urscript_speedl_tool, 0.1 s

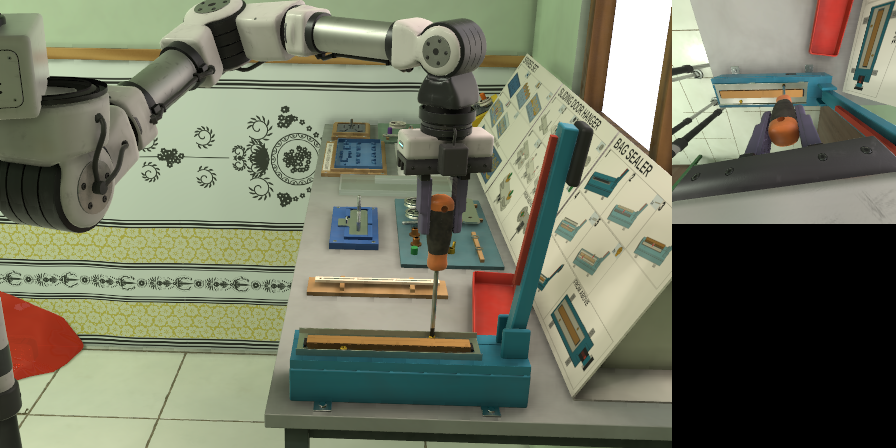R 139 368 973, 0 100 0, 99 0 17, 31. Base. Camera 1423, 0 36 93, 100 -1 0

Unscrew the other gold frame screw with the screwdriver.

speedl(in_tool([0.000, 0.000, -0.030, 0.00, 0.02, 0.31]), a=5)
rq_move(205)
set_base([0.000, 0.000, 0.00])
